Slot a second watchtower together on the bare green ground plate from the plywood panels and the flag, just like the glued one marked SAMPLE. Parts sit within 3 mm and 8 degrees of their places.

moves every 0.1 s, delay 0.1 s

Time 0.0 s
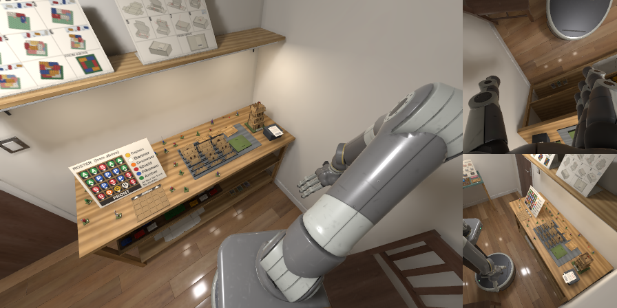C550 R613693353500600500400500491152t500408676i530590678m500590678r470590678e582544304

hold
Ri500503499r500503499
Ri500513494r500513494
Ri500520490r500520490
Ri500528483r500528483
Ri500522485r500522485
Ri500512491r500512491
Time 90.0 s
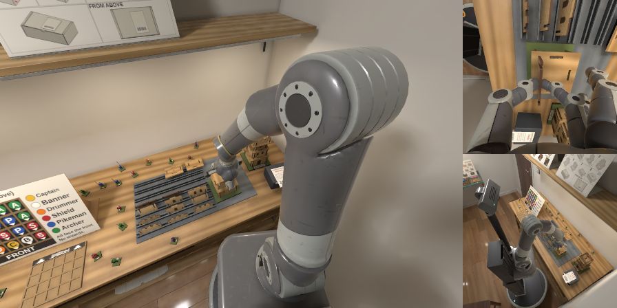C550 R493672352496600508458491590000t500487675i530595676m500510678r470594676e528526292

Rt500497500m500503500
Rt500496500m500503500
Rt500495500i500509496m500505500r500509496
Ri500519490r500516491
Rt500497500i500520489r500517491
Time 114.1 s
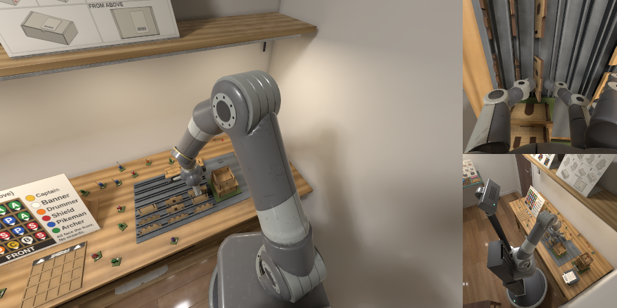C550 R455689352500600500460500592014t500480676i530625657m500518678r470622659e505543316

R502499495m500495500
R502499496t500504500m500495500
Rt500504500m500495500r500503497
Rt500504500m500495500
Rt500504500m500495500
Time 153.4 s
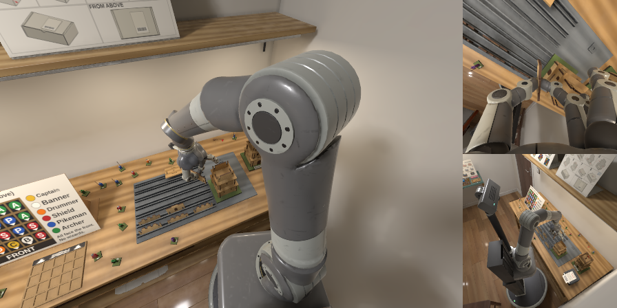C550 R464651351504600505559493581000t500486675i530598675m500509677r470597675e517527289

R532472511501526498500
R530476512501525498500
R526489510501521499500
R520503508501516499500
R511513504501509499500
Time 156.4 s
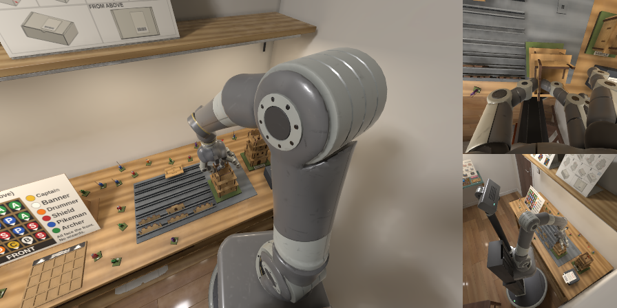C550 R482654357507600504590492542000t500486675i530598675m500509677r470595676e521526289

R500506500
R500506500
R500505500
R500504500
R500503500
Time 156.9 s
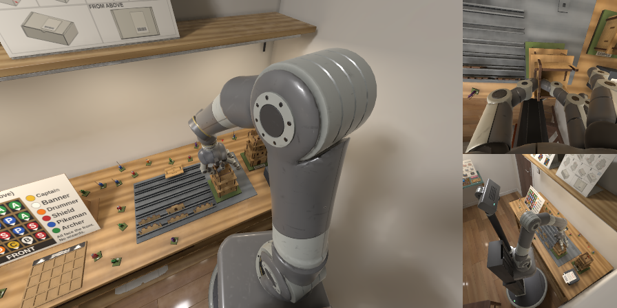C550 R482658357507600504590492542000t500486675i530598675m500509677r470595676e520527290

Rt500512495i500499500m500483493
hold
R500501500
Ri500498501m500483492
Rt500509496m500487494
Rt500503499i500499500m500495498
Rt500499500i500501499m500501500
Rt500498500m500502500
Rt500496500m500503500
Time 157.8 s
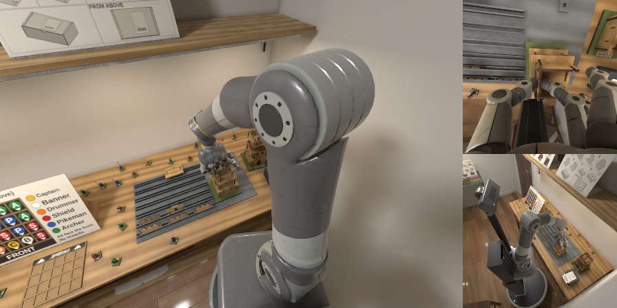C550 R482658357507600504590492542002t500485675i530596676m500511678r470595676e520527291

Rt500495500i500501500m500504500
Rt500494500i500513493m500506500r500514493
Rt500497500i500520488r500520489
R500499500i500519488r500522486
Ri500515490r500515489
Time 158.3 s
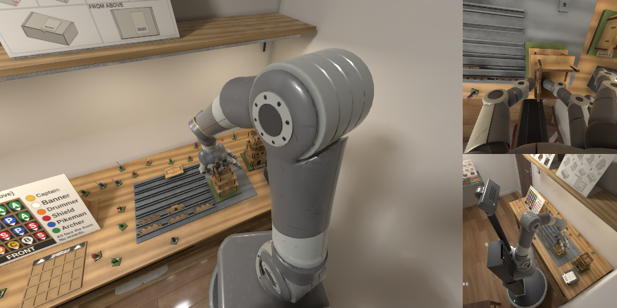C550 R482658357507600504590492542014t500480675i530611668m500517678r470610668e520527291

Ri500510492r500511491
hold
R500498500i500504497
R500489500r500502498
R499478499500499500500t500500501
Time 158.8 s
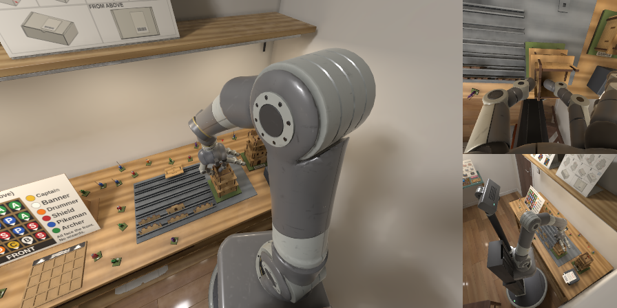C550 R482657357507600504590492542015t500480675i530624657m500518678r470623658e520527290

R493467495500494500500
R486463491499487500500
R477478487498480500500
R470497484498475500500
R467509484498473501500
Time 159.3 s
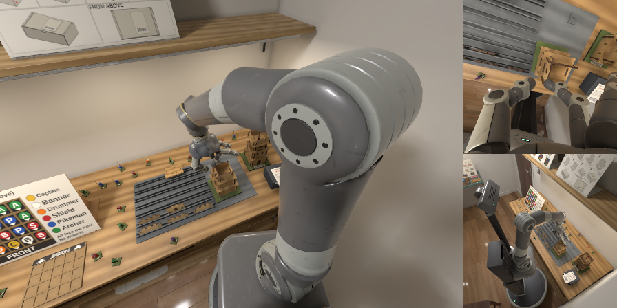C550 R476643354506600504581493558015t500480676i530625657m500518678r470624657e523525283

R468512483498472501500
R469513482498472501500
R468513482498473501500
R468513482498473501500
R469513483499473501500
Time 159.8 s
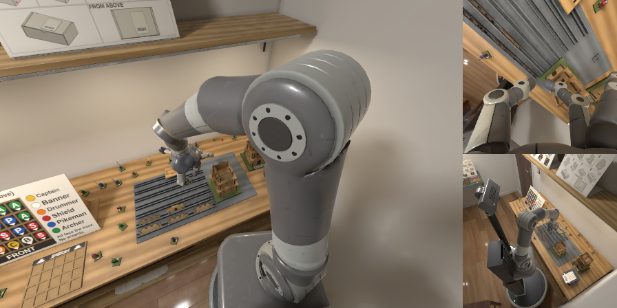C550 R456650343503600503534496594015t500480676i530625657m500518678r470624657e518526287

R469513483499474501500
R469513482498474501500
R468516483498473501500
R469522484498474501500
R475535486499478501500
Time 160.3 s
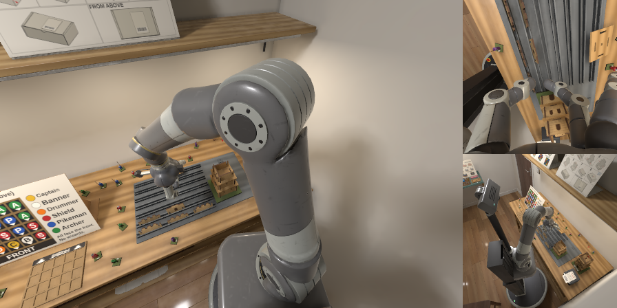C550 R438658333501600501482499598015t500480676i530625657m500518678r470624657e509531294

R481546489499483501500
R489547493499490501500
R495540497500496502500
R499530499
R501521500
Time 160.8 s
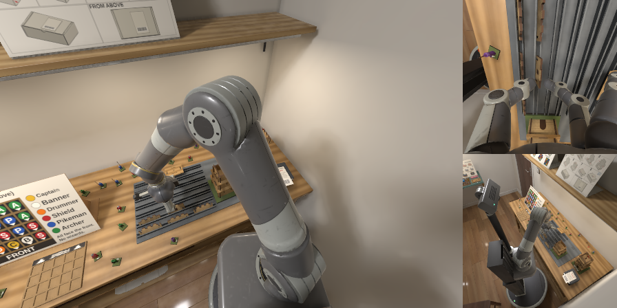C550 R430681328500600499460501592015t500480676i530624657m500518678r470624657e496541305

R501511500
hold
R501500500500500500500
hold
R500501501
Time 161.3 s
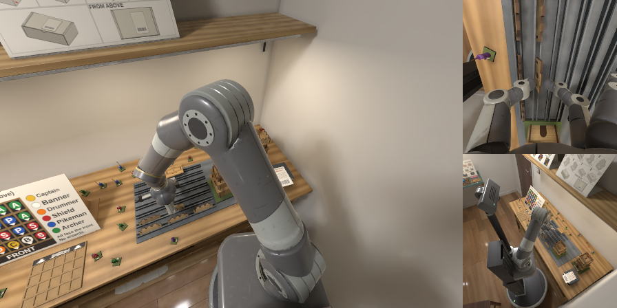C550 R430685329500600500460500592015t500480676i530624657m500518678r470624657e493543307

R501507500
R501513500
R500515500e494508508
R500513500
R502508499
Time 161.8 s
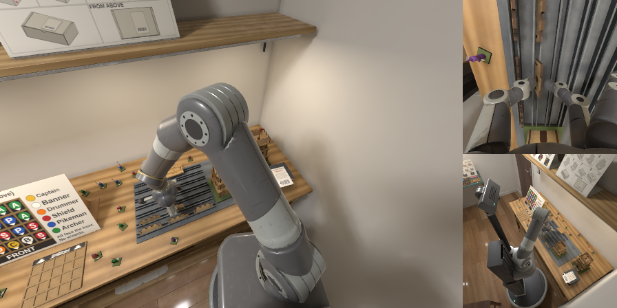C550 R431691329500600499460501592015t500480676i530624657m500518678r470624657e491546309

R502502497t500505500m500496500
R502499496t500506500
R501499497m500496500
R501499499t500506500m500495500
Rt500506500
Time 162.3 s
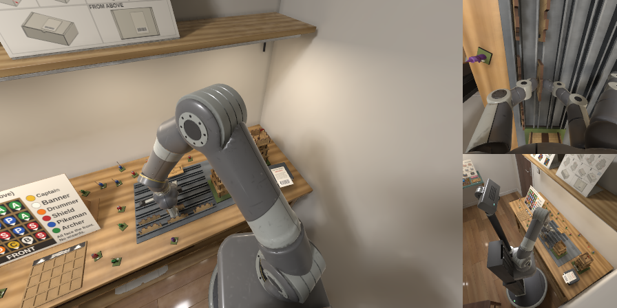C550 R431692327500600500460500592007t500484676i530624657m500514678r470624657e491546309

Rt500506500m500495500
Rt500503498m500496498r500500501
R500498500t500507496i500496503m500487494r500496504
R500489500t500511494i500493506m500480490r500493506
R500476500t500512494i500493506r500493506
